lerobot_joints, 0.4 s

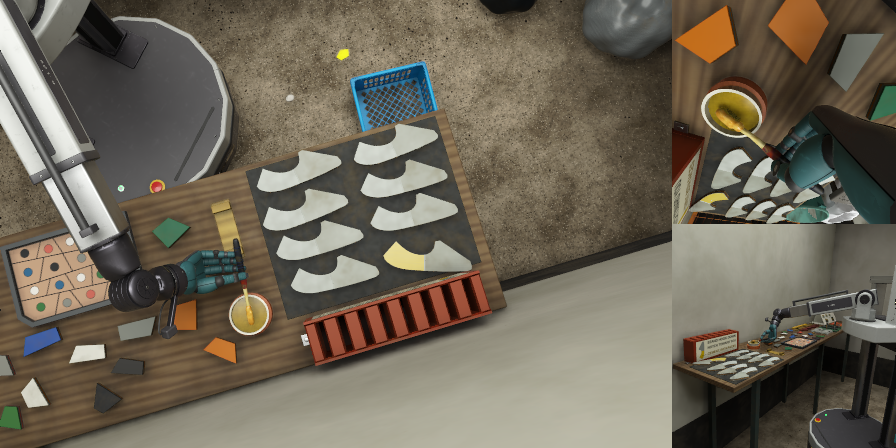R joints 38 74 112 40 -74 104, 627 -256 875, 81 53 -27, -33 4 -94, 6, tips 15 36 122, 21 58 122, 4 56 123, -12 55 119, -27 53 107. Torso joints 698. Base. Camera 810 -178 2144, -4 8 -100, 90 44 0
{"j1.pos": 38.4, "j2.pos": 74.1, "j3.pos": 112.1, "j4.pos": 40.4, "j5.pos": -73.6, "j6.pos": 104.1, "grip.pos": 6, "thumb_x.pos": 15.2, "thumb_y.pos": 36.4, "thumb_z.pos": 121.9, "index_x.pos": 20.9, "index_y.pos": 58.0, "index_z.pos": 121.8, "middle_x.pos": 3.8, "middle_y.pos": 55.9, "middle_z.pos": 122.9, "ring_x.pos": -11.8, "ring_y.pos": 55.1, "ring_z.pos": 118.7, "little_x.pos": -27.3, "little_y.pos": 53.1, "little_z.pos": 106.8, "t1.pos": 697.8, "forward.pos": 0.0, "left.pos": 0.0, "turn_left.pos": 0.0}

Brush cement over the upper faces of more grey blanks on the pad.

{"j1.pos": 38.2, "j2.pos": 74.2, "j3.pos": 111.5, "j4.pos": 40.3, "j5.pos": -73.5, "j6.pos": 104.4, "grip.pos": 0, "thumb_x.pos": 16.1, "thumb_y.pos": 52.8, "thumb_z.pos": 115.1, "index_x.pos": 20.5, "index_y.pos": 49.8, "index_z.pos": 119.4, "middle_x.pos": 4.3, "middle_y.pos": 51.7, "middle_z.pos": 121.2, "ring_x.pos": -11.7, "ring_y.pos": 54.2, "ring_z.pos": 118.4, "little_x.pos": -28.0, "little_y.pos": 53.6, "little_z.pos": 106.9, "t1.pos": 697.8, "forward.pos": 0.0, "left.pos": 0.0, "turn_left.pos": 0.0}
